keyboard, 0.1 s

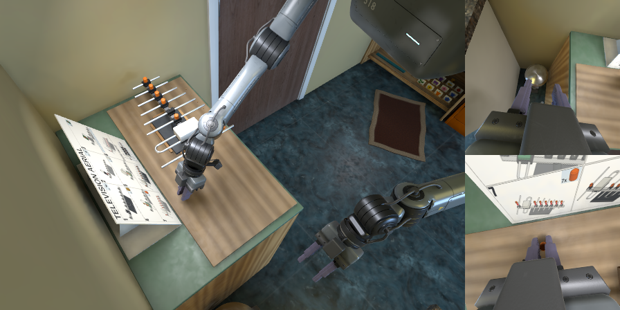R -129 916 425, -30 93 -22, -61 0 80, 15. L 224 760 162, -53 77 -36, -56 0 83, 44. Base. Camera 967, 3 84 54, 100 -4 0

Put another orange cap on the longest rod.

R> d3 r16 w12 x15
